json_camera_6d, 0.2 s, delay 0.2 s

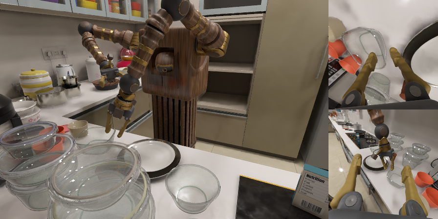R -230 -133 814, 43 47 -77, -90 29 -32, 100. L -199 86 706, -36 85 38, 93 36 7, 34. Camera 421, -2 -93 -38
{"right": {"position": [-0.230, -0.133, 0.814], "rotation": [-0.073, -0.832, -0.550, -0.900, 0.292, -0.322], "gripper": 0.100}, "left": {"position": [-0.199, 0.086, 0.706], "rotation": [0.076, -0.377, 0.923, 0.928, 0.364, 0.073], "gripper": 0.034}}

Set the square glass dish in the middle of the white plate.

{"right": {"position": [-0.230, -0.134, 0.814], "rotation": [-0.071, -0.832, -0.550, -0.901, 0.291, -0.323], "gripper": 0.100}, "left": {"position": [-0.215, 0.122, 0.721], "rotation": [0.067, -0.371, 0.926, 0.928, 0.364, 0.078], "gripper": 0.025}}
